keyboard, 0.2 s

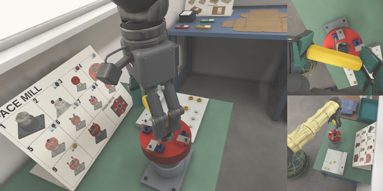R -12 247 262, 0 100 0, -42 -1 91, 83. Base. Camera 522, -8 61 79, 99 14 0

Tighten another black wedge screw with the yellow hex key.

> d1 q24 x10
